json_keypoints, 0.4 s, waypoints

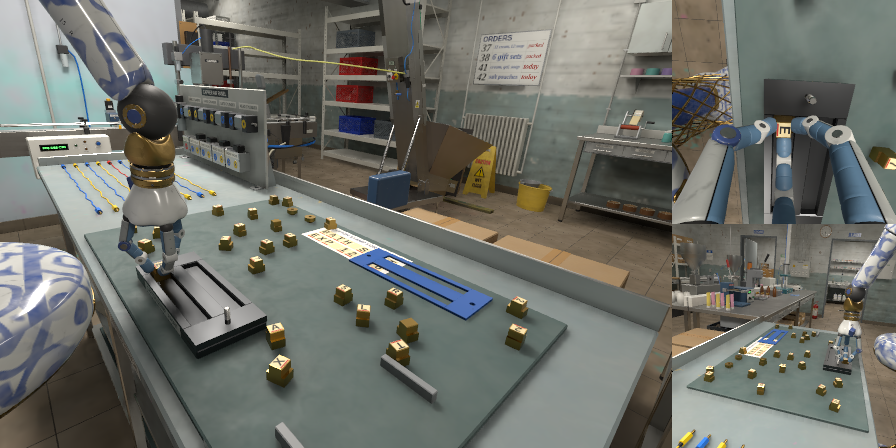R 335 130 53, -2 13 -99, 91 -41 -7, 14, tips 0 -17 147, 14 8 146, -11 6 145. Base. Camera 207 -472 346, 61 71 -35, 77 -64 4
{"arm": {"points": [338.2, 115.0, 172.3, 319.9, 137.4, 54.6, 351.0, 123.2, 52.0], "thumb": [0.0, -16.8, 146.6], "index": [14.4, 8.2, 146.4], "middle": [-10.6, 5.9, 145.1]}, "base": [0.0, 0.0, 0.000]}

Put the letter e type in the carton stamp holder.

{"arm": {"points": [338.2, 114.9, 172.5, 319.2, 137.7, 54.8, 351.9, 122.8, 52.2], "thumb": [0.0, -18.2, 146.8], "index": [15.4, 8.9, 146.3], "middle": [-11.8, 6.4, 144.9]}}
